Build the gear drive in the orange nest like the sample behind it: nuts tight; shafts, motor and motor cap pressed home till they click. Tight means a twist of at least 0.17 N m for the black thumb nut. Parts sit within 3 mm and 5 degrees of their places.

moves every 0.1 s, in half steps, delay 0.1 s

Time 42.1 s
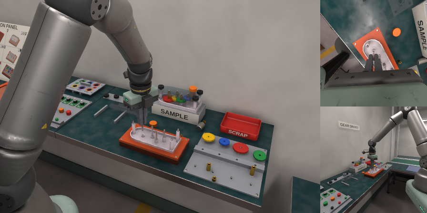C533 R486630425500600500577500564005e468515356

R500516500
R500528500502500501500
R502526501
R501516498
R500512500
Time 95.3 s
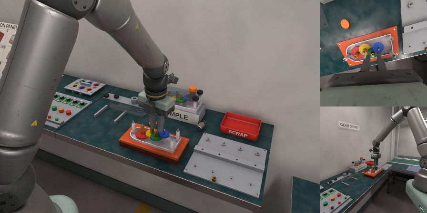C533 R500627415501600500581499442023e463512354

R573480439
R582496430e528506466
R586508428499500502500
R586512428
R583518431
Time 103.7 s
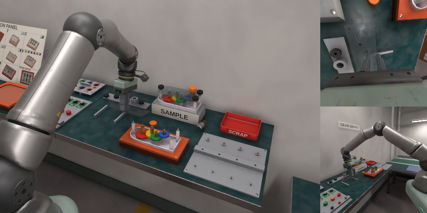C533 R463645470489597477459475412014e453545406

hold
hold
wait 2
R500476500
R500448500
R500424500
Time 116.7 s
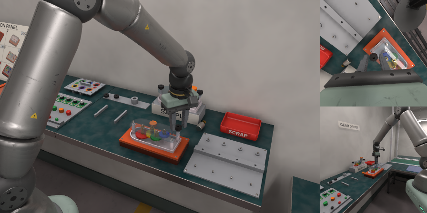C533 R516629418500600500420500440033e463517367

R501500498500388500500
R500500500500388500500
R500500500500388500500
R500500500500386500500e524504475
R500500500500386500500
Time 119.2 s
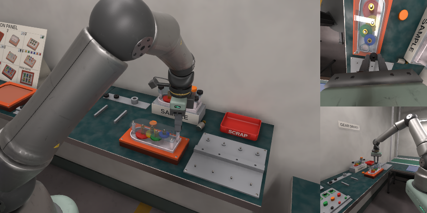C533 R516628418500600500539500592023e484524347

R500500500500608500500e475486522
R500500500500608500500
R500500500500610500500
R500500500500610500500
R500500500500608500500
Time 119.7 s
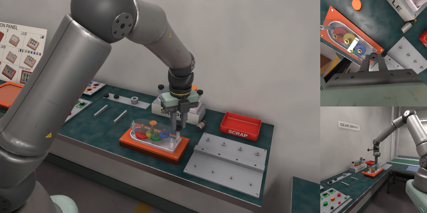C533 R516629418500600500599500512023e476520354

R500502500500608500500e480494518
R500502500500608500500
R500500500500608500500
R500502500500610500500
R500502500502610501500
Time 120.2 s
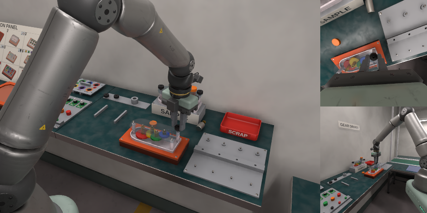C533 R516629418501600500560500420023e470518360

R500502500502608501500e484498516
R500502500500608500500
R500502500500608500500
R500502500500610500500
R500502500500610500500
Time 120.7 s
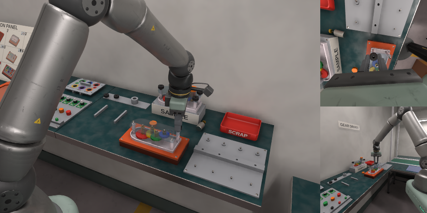C533 R516629418500600500460500408023e464517365

R500502500500608500500e486500517
R500502500500608500500
R500502500500608500500
R500502500500608500500
R500502500500608500500
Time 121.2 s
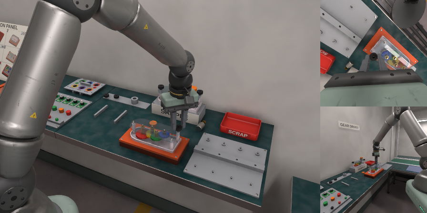C533 R516629418500600500401500489023e459517371

R500502500500602500500e484502516
R500502500500590500500
R500502500500554500500
R500502500500518500500
hold
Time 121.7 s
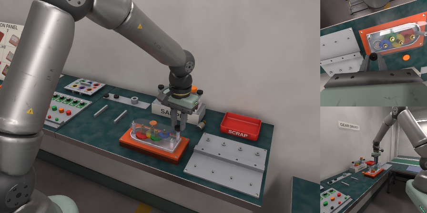C533 R517629418500600500419500559023e456518374

hold
R500500500500456500510
R500500500500412500500
R500500500500394500500
R500500500500388500500e522496474
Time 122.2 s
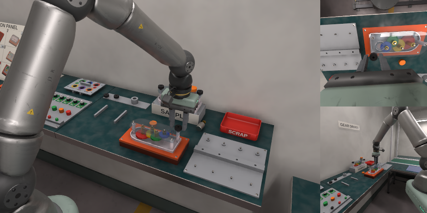C533 R517629418500600500402500521033e459518372

R500500500500384500500
R501500498500384500500
R499500502500384500500
R500500500500384500500
R500500500500384500500e524502475
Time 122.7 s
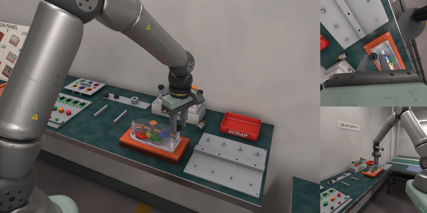C533 R516629418500600500438500421033e464517366

R500500500500384500500
R500500500500384500500
R500500500500384500500
R500500500498384499500e525504478
R500500500498384499500
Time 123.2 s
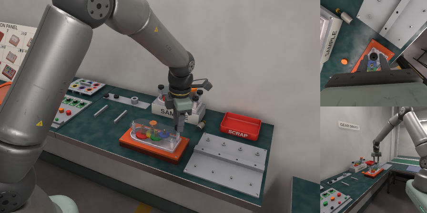C533 R517629418500600500544500410033e471518359

R500500500500386500500
R500500500500386500500
R500500500500384500500e527510475
R500500500500384500500
R501500498500384500500
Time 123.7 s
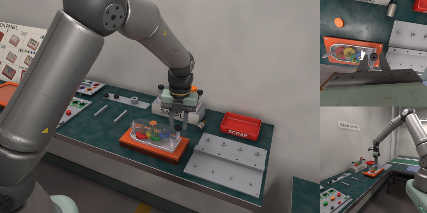C533 R516629418500600501600500500033e477520353

R500500500498384499500
R500500500498384499500e531518473
R500500500500384500500
R500500500500384500500
R499500502500386500500
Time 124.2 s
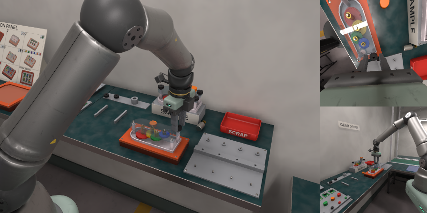C533 R517629418500600500543500590033e485525346

R500500500500392500500
R501500498500412500486e527520478
R500500500500484500500
R500500500500558500500
R499500502500594500500
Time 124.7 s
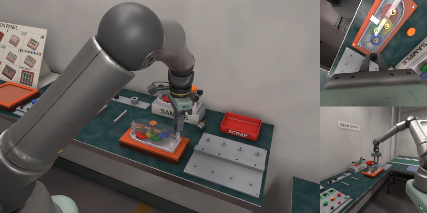C533 R517629418500600500487500599023e488527343

R500500500500606500500e473482522
R500500500500610500500
R500500500500610500500
R500500500500608500500
R500500500500608500500
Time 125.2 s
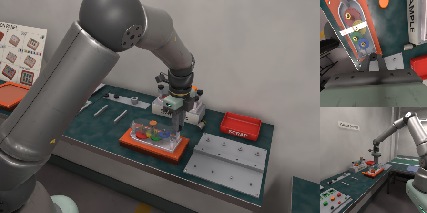C533 R516629418500600500578500563023e480522350

R500500500500610500500e478488521
R500500500500610500500
R500500500500608500500
R500500500500608500500
R500500500500608500500
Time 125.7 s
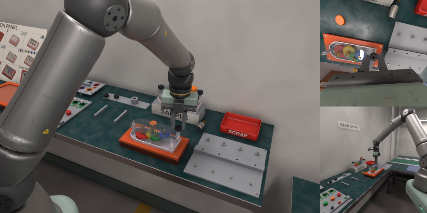C533 R517629418500600500593500464023e473519357

R500500500500608500500e480496518
R500500500500610500500
R500500500500610500500
R499500502500608500500
R499500502500608500500
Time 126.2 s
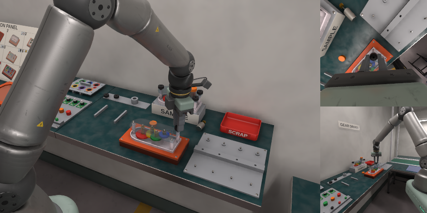C533 R517629418500600500514500401023e467518363

R500500500501610498500e484498516
R500500500501610498500
R500500500502608501500
R500502500502608501500
R500502500500608500500
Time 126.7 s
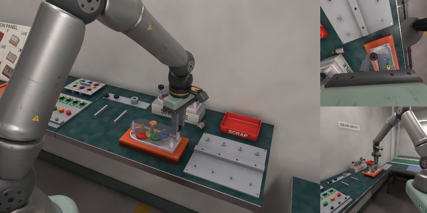C533 R516629418500600500421500438023e462517368

R500500500500608500500
R500500500500608500500e484502516
R500502500500608500500
R500502500500602500500
R500500500500590500500
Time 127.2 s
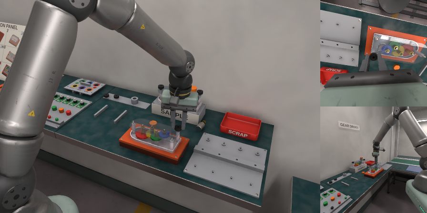C533 R516629418500600500407500536023e457518373

R500500500500554500500
hold
R500500500500502500500
hold
R500500500500494500510
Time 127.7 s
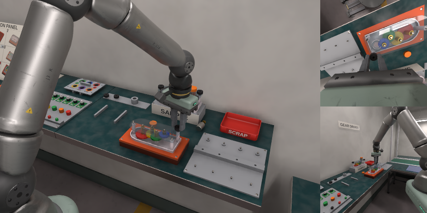C533 R516629418500600500424500565023e456518375

R500500500500460500500
R500500500500424500500
R501500498500404500500e522496479
R500500500500394500500
R500500500500392500500
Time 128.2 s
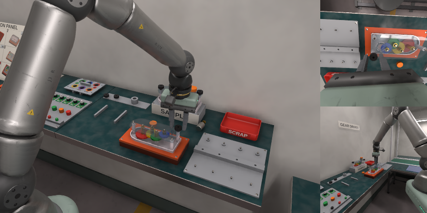C533 R516629418500600500401500510033e460517371

R500500500498392499500
R500500500498392499500e521500476
R500500500500392500500
R501500498500392500500
R500500500500392500500
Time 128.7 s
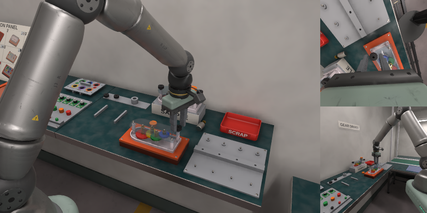C533 R517629418501600500441501419033e465517365

R500500500499392502500
R500500500499392502500
R500500500500392500500e523502477
R500500500500392500500
R500500500500392500500
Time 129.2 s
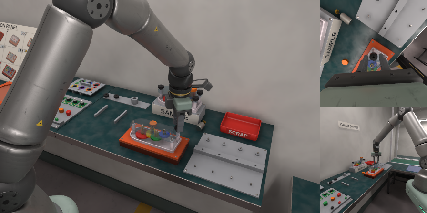C533 R517629418500600500541500409033e470518360

R499500502500390500500
R500500500500390500500e524508475
R501500498500392500500
R501500498500392500500
R499500502500392500500
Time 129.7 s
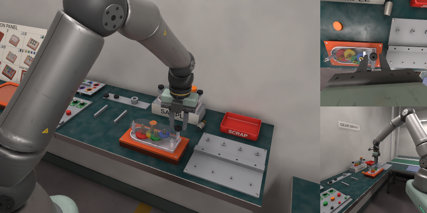C533 R517629418500600500599500490033e476520353

R500500500500392500500e527512475
R500500500498392499500
R500500500500392500500
R499500502500392500500
R501500498500392500500e531518473
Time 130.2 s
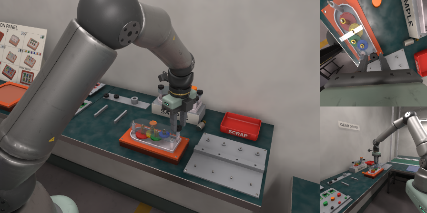C533 R516629418500600500558500581033e483524347

R500500500500394500500
R503500499500400500500
R500500500500418500486
R500500500500486500500e507504493
R497500501500558500500
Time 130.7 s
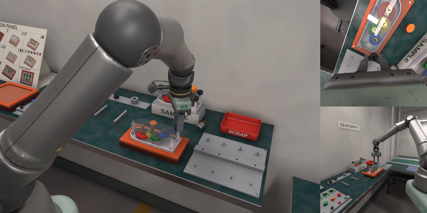C533 R517628418500600500477500597023e490528342

R497500501500594500500
R499500502500606500500
R500500500500610500500
R500500500500610500500e474486521
R500500500500608500500
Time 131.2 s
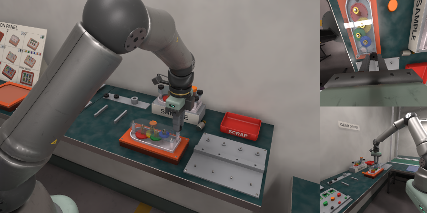C533 R516629418500600500565500576023e482522349

R500500500500608500500
R500500500500608500500
R500500500500608500500
R500500500500610500500e479492520
R502500501500610500500
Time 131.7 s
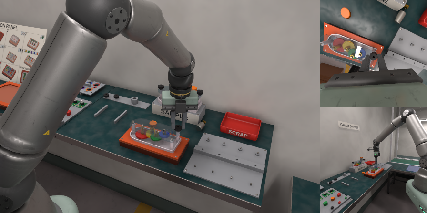C533 R516629418500600500598500482023e475519355

R502500501500608500500
R500502500500608500500
R500502500500608500500
R500500500500610500500e482496516
R500500500500610500500
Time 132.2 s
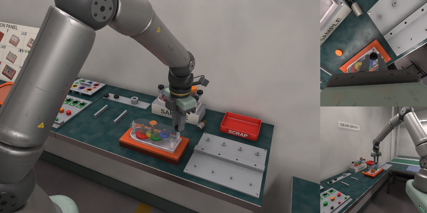C533 R516629418500600500533500406023e469518361

R500502500500608500500
R500502500500608500500
R500502500500608500500
R500502500500608500500e483498518
R500502500500610500500
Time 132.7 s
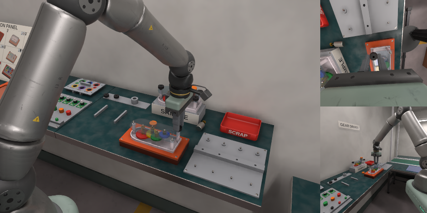C533 R517629418500600500435500424023e463517367

R500502500500610500500
R498502499500608500500
R498502499500608500500e483502518
R500502500500608500500
R500502500500602500500
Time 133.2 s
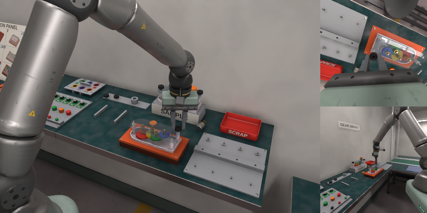C533 R516629418500600500402500519023e458518372

R500502500500588500500
R500502500500552500500
R500502500500518500500
hold
hold
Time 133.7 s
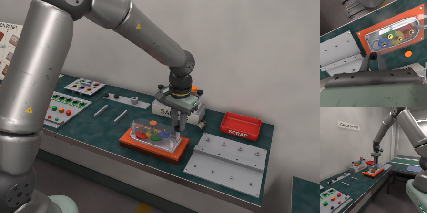C533 R517629418500600500425500567023e455518375

R500502500500458500510
R500502500500414500500e519496479
R500502500500394500500
R500498500500386500500
R499498502498384499500
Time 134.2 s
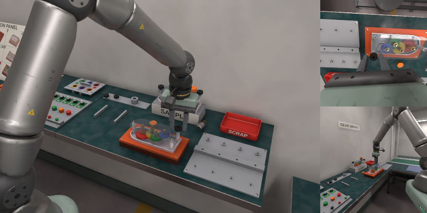C533 R517629418500600500400500509033e460517371

R500500500500384500500e521498476
R500500500500384500500
R501500498500386500500
R500500500500386500500
R500500500500384500500e524502475
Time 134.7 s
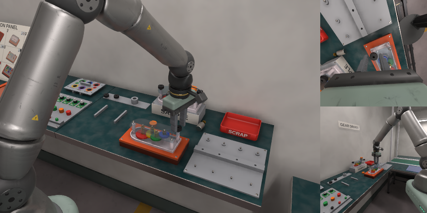C533 R516629418500600500448500415033e465517365

R500500500500384500500
R500500500500386500500
R500500500498386499500
R500500500498384499500e526506476
R500500500500384500500
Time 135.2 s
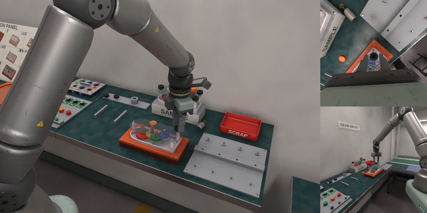C533 R516629418501600500554500416033e471518359

R501500498500386500500
R499502502500386500500
R499500502500384500500
R501500498498384499500e530512474
R500500500498384499500
